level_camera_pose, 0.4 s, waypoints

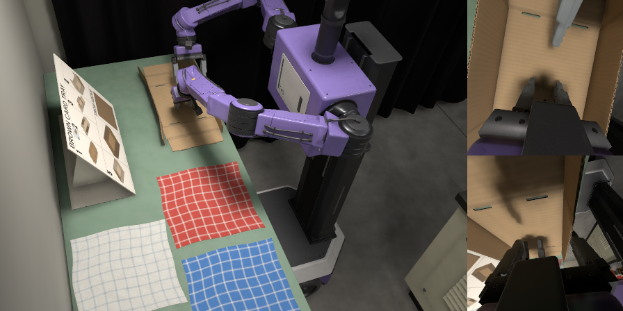R -89 1122 1351, 12 87 -48, 94 5 32, 94. L -111 1165 1256, -15 90 40, 94 0 34, 40. Base. Camera 1185, 5 75 66, 100 -7 0
R478780588512587452594505532094 L472791564485590540594500534040 B500500500

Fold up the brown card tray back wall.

R475781587516587453594500533081 L473794564486591540594500533040
